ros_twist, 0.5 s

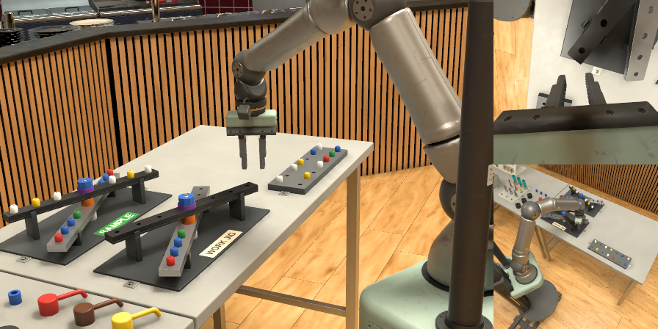R 545 121 916, 0 0 -100, 65 76 0, 30. Base. Camera -646 965 1422, 78 -54 -33, -58 -81 -4

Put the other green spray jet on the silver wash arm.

twist: {linear: {x: 0.082, y: -0.216, z: -0.029}, angular: {x: 0.01, y: 0.01, z: -0.12}}
gripper: {position: 0.030}
cmd_vel: {linear: {x: 0.000, y: 0.000}, angular: {z: 0.000}}
